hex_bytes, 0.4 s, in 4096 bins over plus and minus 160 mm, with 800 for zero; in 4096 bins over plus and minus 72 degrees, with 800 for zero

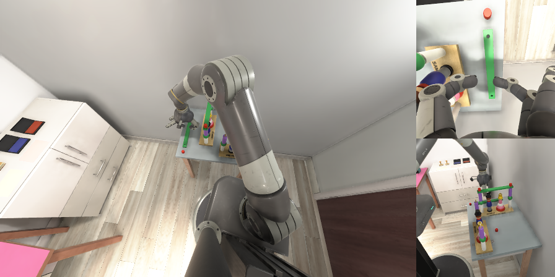R -138 765 501, 1 100 -1, -97 1 25, 30, tips 0 -28 158, 30 124 158, 0 25 160, -30 125 157. Camera 871, 0 88 48, 100 0 0

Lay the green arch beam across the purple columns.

6CB8C4B437F8803736CEB8008008008007F48058008008008008087F0
